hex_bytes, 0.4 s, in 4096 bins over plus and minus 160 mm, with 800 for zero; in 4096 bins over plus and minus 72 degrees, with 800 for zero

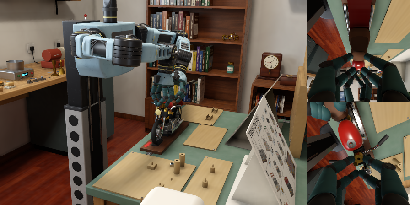R 39 389 1254, -10 99 -9, 68 0 -73, 15, tips 19 -15 130, 19 16 130, -19 5 127, -19 -6 127. L 97 399 1366, -24 79 -57, 92 -1 -40, 22, tips 18 19 130, 19 -20 130, -19 -13 128, -19 13 128. Base. Camera 1370, 1 29 96, 100 -2 0

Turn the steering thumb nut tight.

8017CA7FA83F7FC978FFF800800800800800800800801814800800800800800800800800800F02800800800800800800800800800800800800800800800
